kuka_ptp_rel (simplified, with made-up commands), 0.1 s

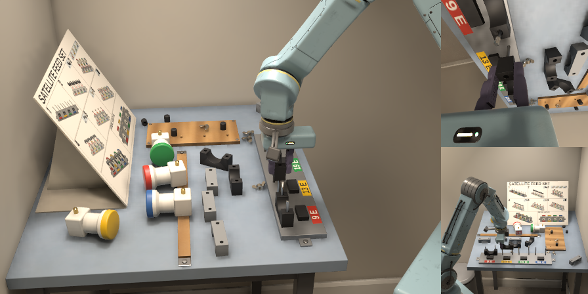R joints 1 32 15 116 -25 39 63, 501 86 87, 0 0 -100, 75 66 0, 23. Torso joints 512. Base. Camera -3 929 692, 53 -69 -49, -80 -61 -1

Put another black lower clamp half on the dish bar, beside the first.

PTP_REL {A1 -0.47, A2 1.19, A3 -0.64, A4 0.35, A5 -0.03, A6 -1.86, A7 0.95}
GRIP(13.4)
